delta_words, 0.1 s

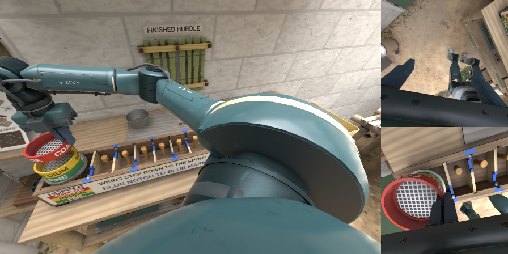R -383 322 294, 1 100 1, 97 -1 24, 3. L -435 80 -191, -1 100 0, 51 0 86, 110. Base. Head -59 42. Camera 546, 0 67 74, 100 0 0

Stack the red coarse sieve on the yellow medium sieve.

R left 7 down 11 near 10 ccw 2 close 3 L right 0
